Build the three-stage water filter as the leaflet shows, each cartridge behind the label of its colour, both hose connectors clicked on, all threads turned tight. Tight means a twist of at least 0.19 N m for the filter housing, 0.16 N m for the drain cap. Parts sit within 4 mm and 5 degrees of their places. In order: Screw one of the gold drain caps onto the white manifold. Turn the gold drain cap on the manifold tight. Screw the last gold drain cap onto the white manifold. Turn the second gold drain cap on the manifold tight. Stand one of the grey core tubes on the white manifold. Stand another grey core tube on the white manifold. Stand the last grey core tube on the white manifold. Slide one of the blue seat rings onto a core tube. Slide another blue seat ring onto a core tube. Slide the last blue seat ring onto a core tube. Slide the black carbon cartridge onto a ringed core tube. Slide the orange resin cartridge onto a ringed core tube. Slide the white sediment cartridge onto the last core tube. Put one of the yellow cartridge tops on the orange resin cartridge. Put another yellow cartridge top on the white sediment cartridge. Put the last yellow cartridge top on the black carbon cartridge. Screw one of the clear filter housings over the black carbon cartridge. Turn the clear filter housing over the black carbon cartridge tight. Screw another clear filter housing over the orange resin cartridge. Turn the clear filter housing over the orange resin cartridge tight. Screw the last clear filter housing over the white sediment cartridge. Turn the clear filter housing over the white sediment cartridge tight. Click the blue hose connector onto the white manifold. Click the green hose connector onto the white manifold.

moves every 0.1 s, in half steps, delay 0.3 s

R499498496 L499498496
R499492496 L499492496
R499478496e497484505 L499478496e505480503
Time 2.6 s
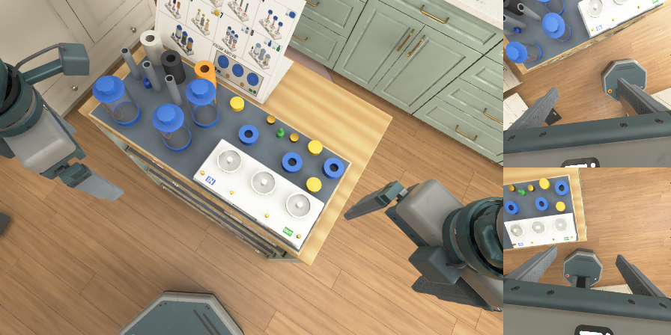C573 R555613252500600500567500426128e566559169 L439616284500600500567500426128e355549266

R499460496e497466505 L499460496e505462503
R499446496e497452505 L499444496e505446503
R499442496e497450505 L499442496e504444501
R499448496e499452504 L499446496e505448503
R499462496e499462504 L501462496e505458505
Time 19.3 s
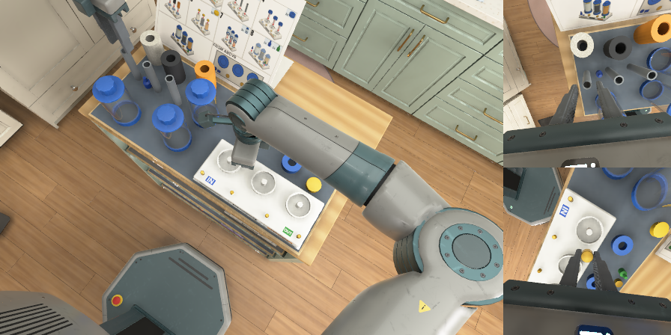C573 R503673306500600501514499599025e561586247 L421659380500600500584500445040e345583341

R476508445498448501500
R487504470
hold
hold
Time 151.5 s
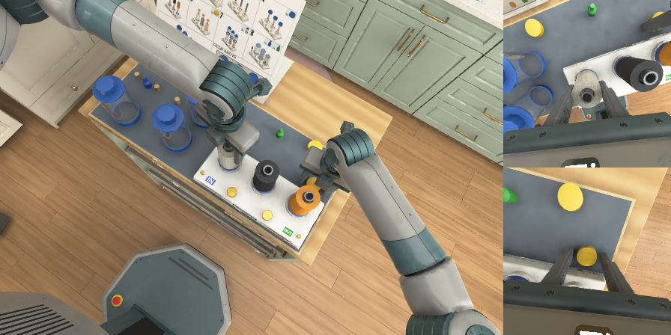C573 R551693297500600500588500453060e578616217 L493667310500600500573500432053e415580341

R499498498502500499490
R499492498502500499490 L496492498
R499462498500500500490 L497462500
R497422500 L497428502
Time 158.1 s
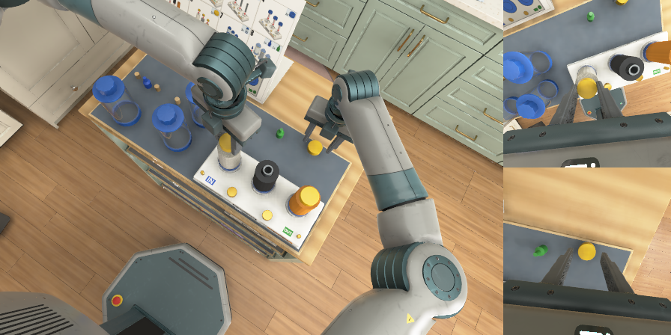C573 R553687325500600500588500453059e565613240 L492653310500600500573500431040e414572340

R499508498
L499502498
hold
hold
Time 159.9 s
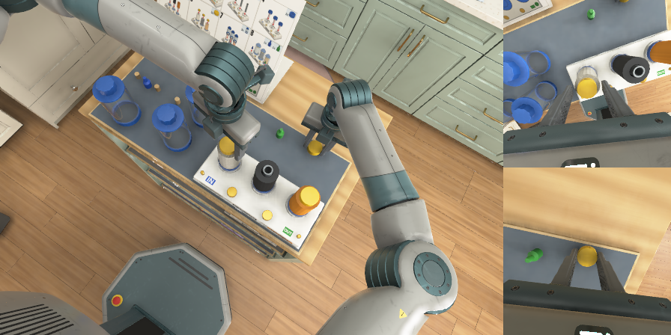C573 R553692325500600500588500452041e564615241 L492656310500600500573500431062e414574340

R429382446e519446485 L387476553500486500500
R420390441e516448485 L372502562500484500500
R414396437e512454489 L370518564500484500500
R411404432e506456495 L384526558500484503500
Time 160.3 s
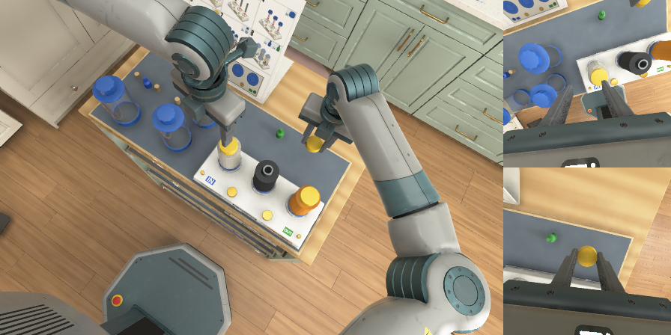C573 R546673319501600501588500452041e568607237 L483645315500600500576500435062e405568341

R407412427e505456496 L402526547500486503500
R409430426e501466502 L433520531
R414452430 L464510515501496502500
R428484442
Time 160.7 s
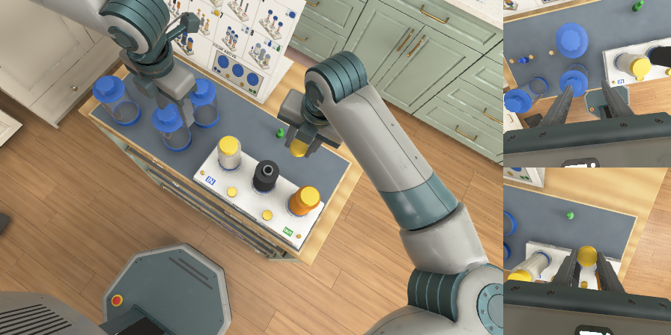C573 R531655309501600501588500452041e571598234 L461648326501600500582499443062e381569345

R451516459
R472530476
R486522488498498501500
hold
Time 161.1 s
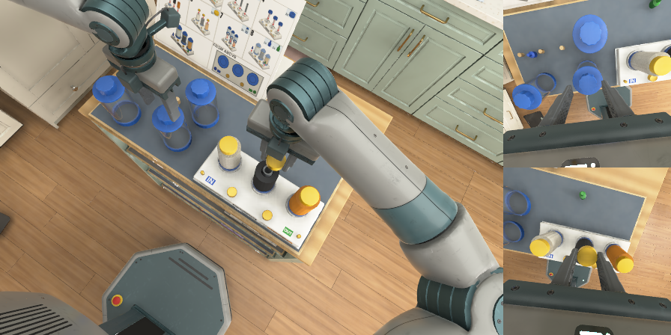C573 R518648298501600501588500452041e572593233 L454650329500600500584500445062e372572345

R498500497
hold
hold
hold
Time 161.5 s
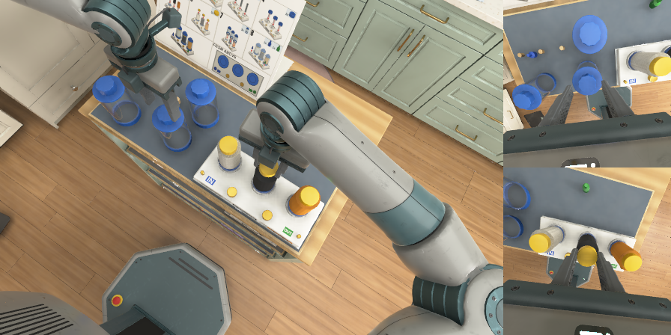C573 R515652296500600500588500453041e572596234 L455650329500600500584500445062e372572345

hold
R502500496
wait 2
R500498497
hold
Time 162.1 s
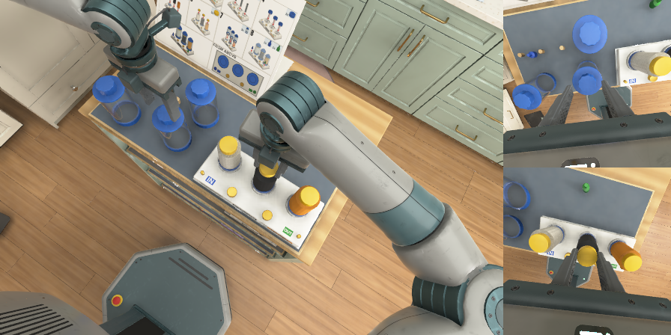C573 R515652296500600500588500453041e572596234 L455650329500600500584500445062e372572345

hold
R499502498 L499514498
R499508498 L500528497
R499518498 L500538497
R499524498 L502538499
R499524498 L499532498
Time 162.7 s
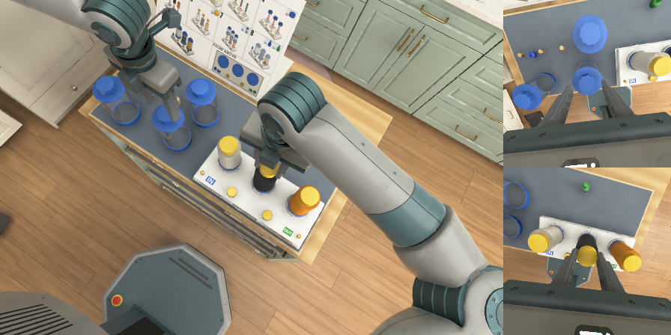C573 R516652296500600500588500453041e572596233 L455651329500600500584500445062e372572345

R499516498 L499522498
R499508498
hold
hold
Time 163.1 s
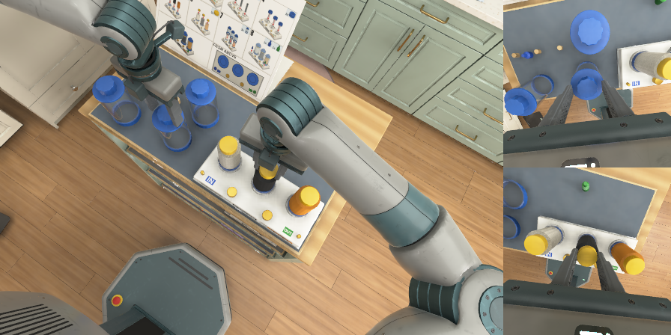C573 R515656296500600500588500453041e572598233 L455658329500600500584500445062e373576346

R500500497500500500521 L500498497500500500460
L500500497500500500460
L500498497500500500460
L499498498500500500490
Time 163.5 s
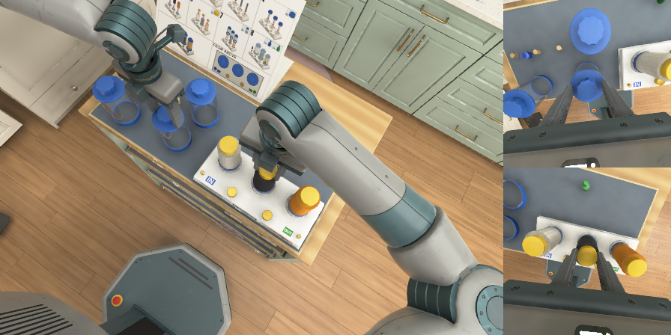C573 R515657296500600500588500453041e572599233 L455659329500600500584500445062e373577346

R500492497 L499492498500500500490
R506464498500494500500 L499460498500500500490
R520432500500484500500 L500418497
R549418505500462500500 L500376497500498497500e492436486
R582424508500438500500 L502354493e494426482
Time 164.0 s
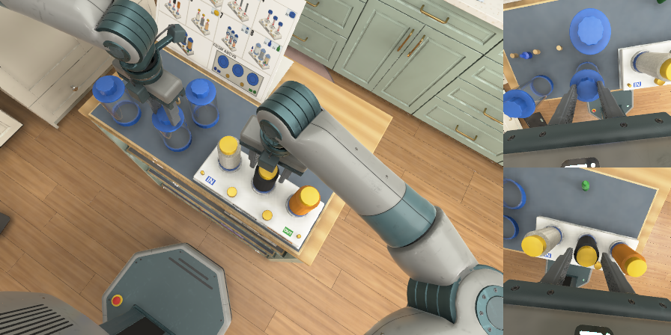C573 R516657296500600500588500453062e572599233 L455659329500600500584500445042e373577346

R608446513500418500500 L512344489502492499500e509418478
R623468517500408500500 L527346482500486500500e530420477
R629486518500404500500 L550358470501474502500e556416475
R630498519502402499500 L571374458500464500500e578418471
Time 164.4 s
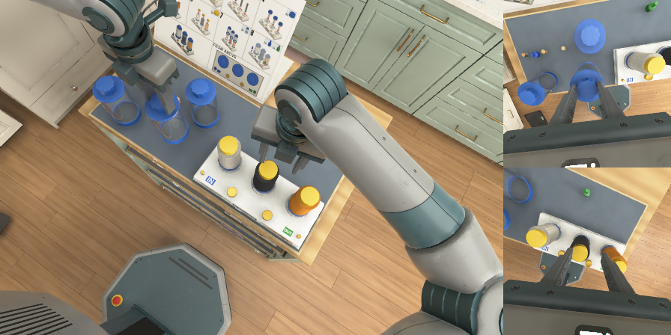C573 R523645297500600500596500471062e574592231 L455642329501600500584499446042e371567344

R629506518502404499500 L594402446500452500500e601424468
R623512517502406499500 L608428438500442500500e616434464
R622518515500406497500 L618458430500436500500e628446460
R621522516500408497500 L626480427502432499500e632458455
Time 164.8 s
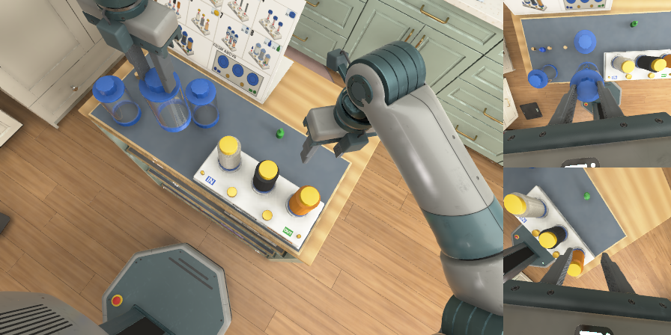C573 R545641301499600499596501527062e577591224 L462617325500600500591500458042e378552339

R605522516500418497500 L629500425500430497500e634470451
R585518513502434499500 L627516426500430497500e634482448
R552512508503458498500 L624528428500432497500e632492445
L618536433500436497500e625500443
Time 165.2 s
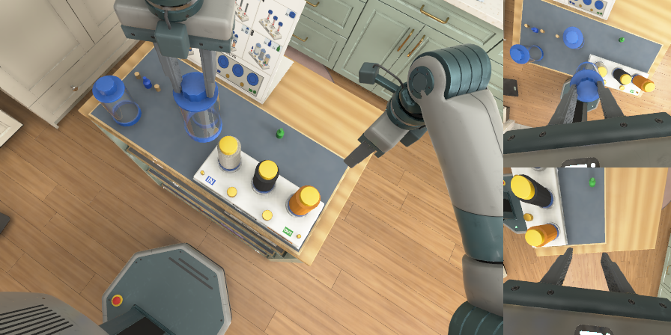C573 R567644304499600499566501575062e579592221 L482607314499600500600501494042e399541332

L598536443500444497500
R497498500500498497500 L575532456500456497500
R496496501 L543520475500474497500
hold
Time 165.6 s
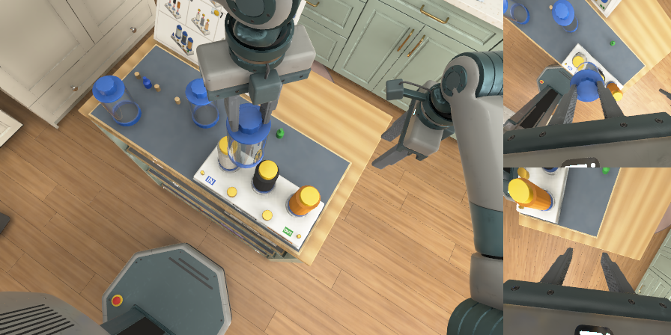C573 R578647306499600500540500592062e579593221 L505611302499600500594501535042e423538322

hold
hold
L496498498500500500500
hold
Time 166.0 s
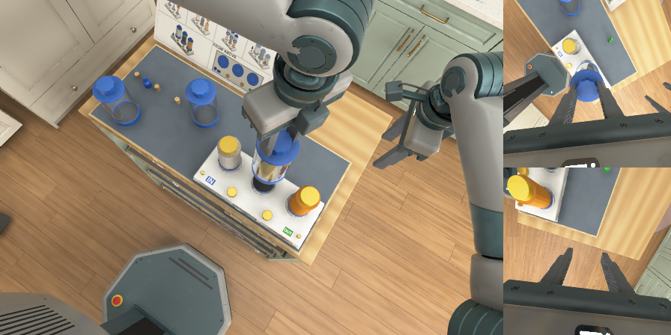C573 R579647306500600500539500592062e578592221 L516616296500600500585500553042e433539316

hold
R496498498
R493496500 L494498499
hold
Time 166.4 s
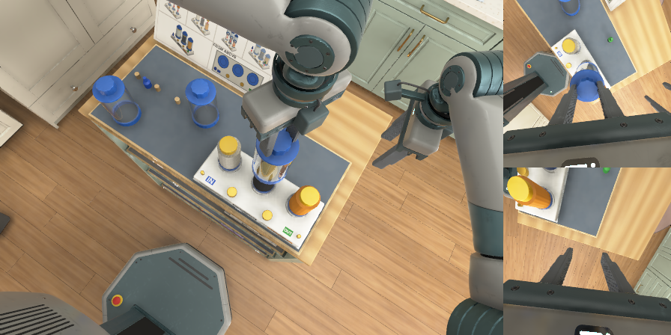C573 R578647306500600500539500592062e579592221 L516616296500600500585500553042e433539316

hold
R496498498
hold
hold
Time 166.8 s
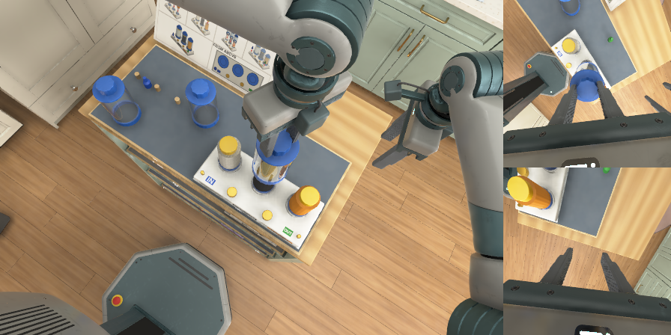C573 R578647306500600500539500592062e578592222 L516616296500600500585500553042e433539316

L497530500
L496564498
L494596499
L497606500e520552520
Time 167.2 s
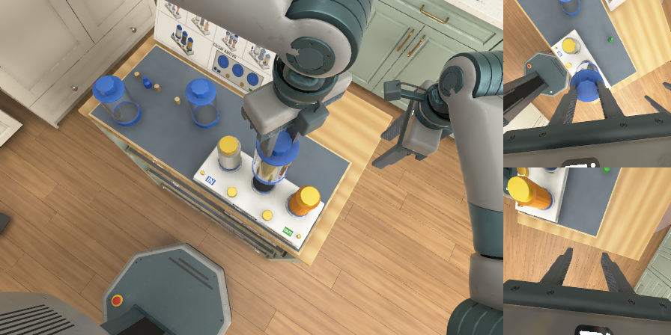C573 R578647306500600500539500592062e579592221 L516616296500600500585500553042e433539316

L496608498e521552517
L496602498
L495584496
L496562498
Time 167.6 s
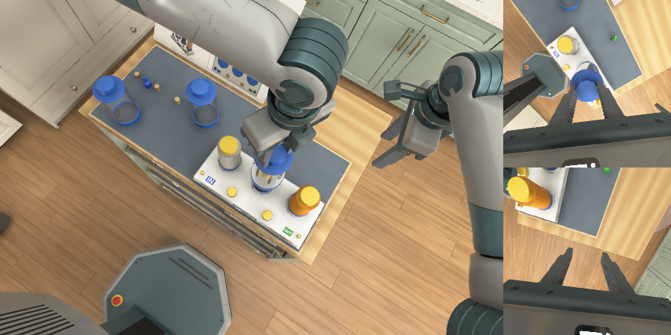C573 R578647306500600500539500592062e578592221 L516633296500600500585500553042e435546319

L496536498
hold
hold
hold
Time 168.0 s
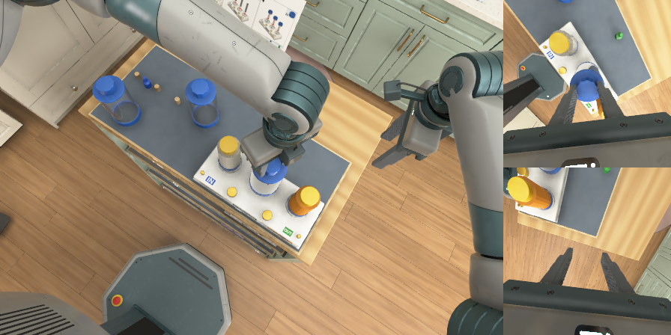C573 R578647306500600500539500592062e579592221 L515648295500600500585500553042e438554322

L498502497500546500500
L498502497500592500500e500530513
L498502497500626500500
L498502497500634500500
L498502497500636500500e499538516
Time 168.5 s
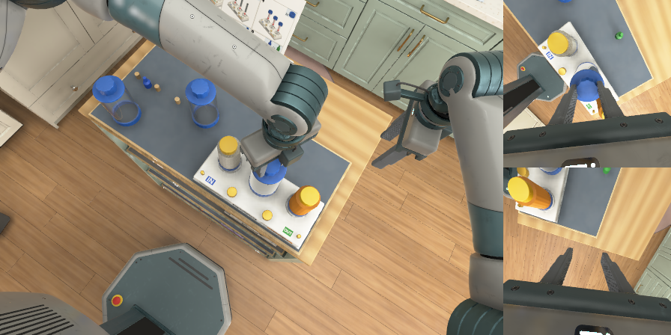C573 R578647306500600500539500592062e579592221 L515648296500600500588500548042e438555322

L498502497500638500500
L498502497500638500500
L498502497500638500500e501536512
L498502497500636500500
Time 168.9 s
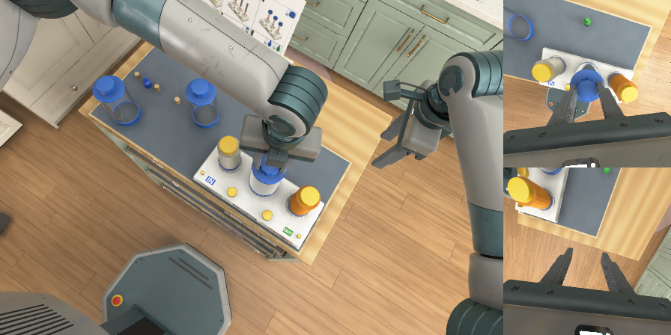C573 R578647306500600500539500592062e579593221 L515648296500600501596500473042e438561325

L498502497500636500500
L498502497500636500500e503532508
L498502497500638500500
L498502497501638502500
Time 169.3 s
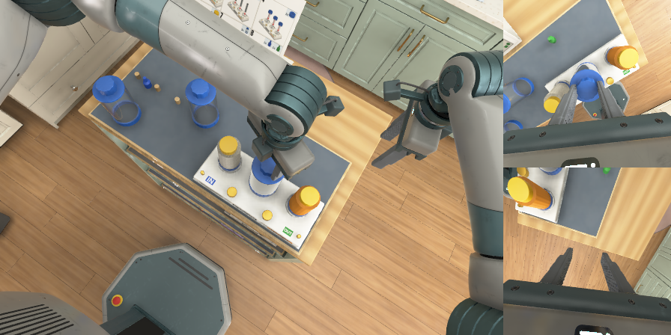C573 R578647306500600500539500592062e579592221 L515648296501600500545500411042e437566327

L498502497501638502500e505528504
L498502497500636500500
L498502497500636500500
L498502497500636500500e505528504
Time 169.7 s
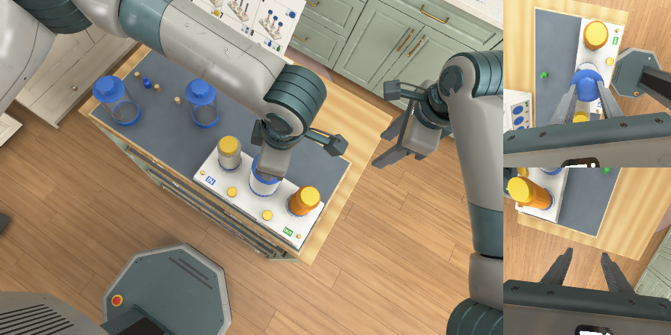C573 R578647306500600500539500592062e579592221 L515649296500600500465500406042e437571329

L498502497500638500500
L498502497500638500500e502524503
L498502497500638500500
L498502497500636500500e501518502
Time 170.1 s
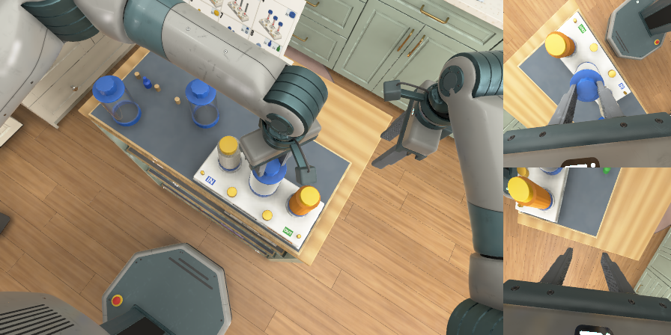C573 R578647306500600500539500592062e579592221 L515649296500600500408500462042e437575329

L498502497500636500500
L498502497500638500500
L498502497500638500500e506522501
L498502497500638500500
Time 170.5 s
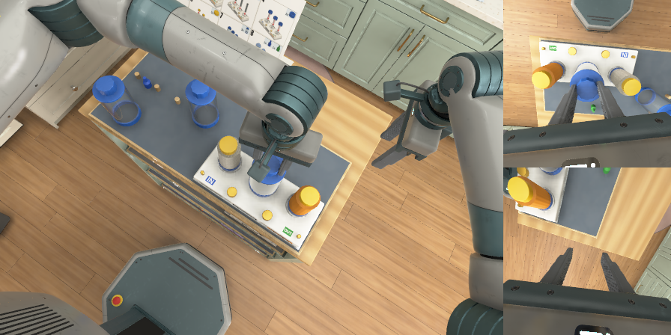C573 R578647306500600500539500592062e579592221 L515649296500600500409500542042e437578330

L498502497500630500500e503514500
L498502497500592500500
hold
hold
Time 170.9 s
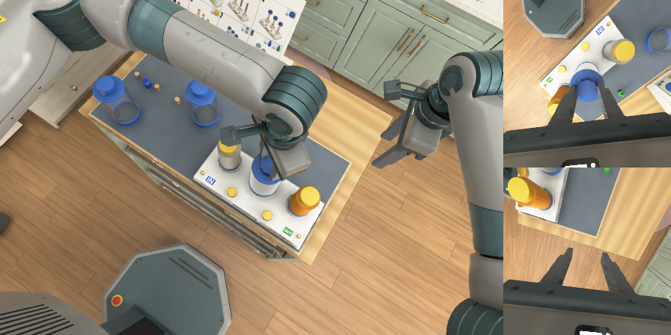C573 R578647306500600500539500592062e579592221 L515649296500600500470500595042e438581330

hold
hold
L498502497500502500516
hold
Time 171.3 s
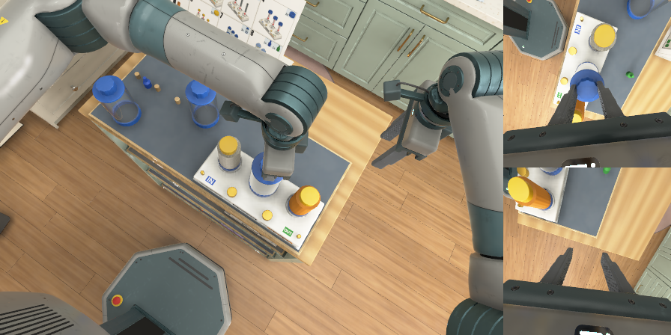C573 R578647306500600500539500592062e579593221 L515649296500600500509500600042e438581330

L496502498
hold
L496498501500476500500
L496496501500434500500
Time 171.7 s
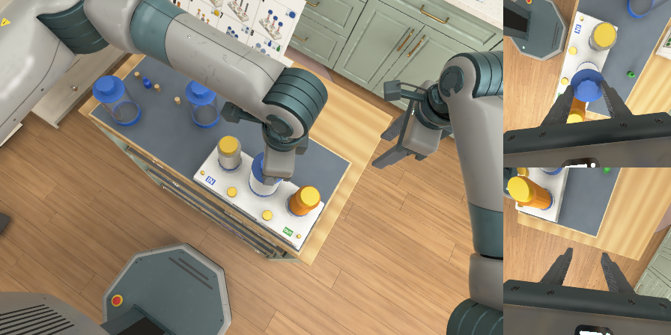C573 R578647306500600500539500592062e579593221 L516650295500600500510500599058e438582330

L497496500500398500500e505492496
L497496500500378500500
L496498498500374500500
L496498498500372500500e499488498
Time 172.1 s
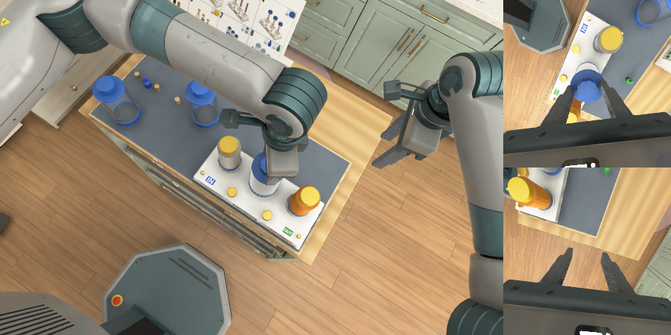C573 R578647306500600500539500592062e579592221 L515649295500600500488500599058e438582330

L496498498500372500500
L497498500500372500500
L497498500500372500500e502484496
L497496500500372500500
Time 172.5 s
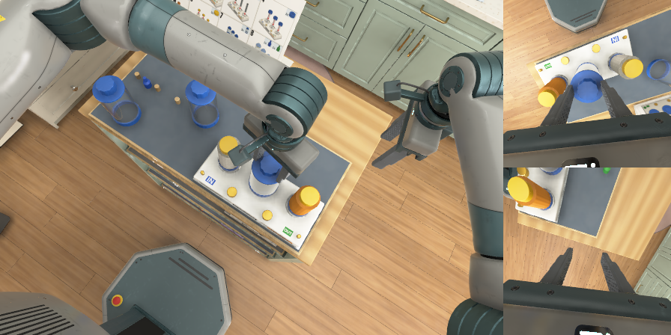C573 R578647306500600500539500592062e579592221 L515649295500600500422500563058e438580330

L497496500500372500500
L496498498500372500500
L497498500500372500500e502486496
L497498500500372500500
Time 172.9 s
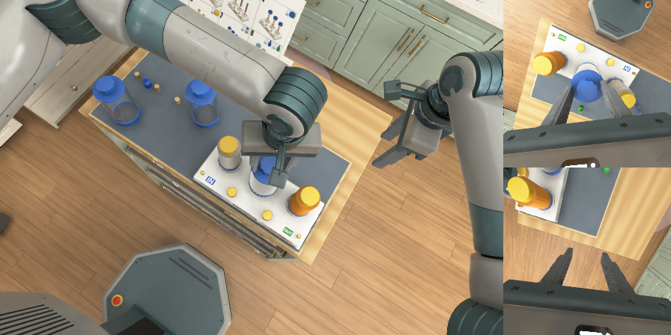C573 R578647306500600500539500592062e579592221 L516649295500600500400500490058e437576330

L497496500500372500500
L496498498500374500500e502482493
L496498498500374500500
L497496500500372500500
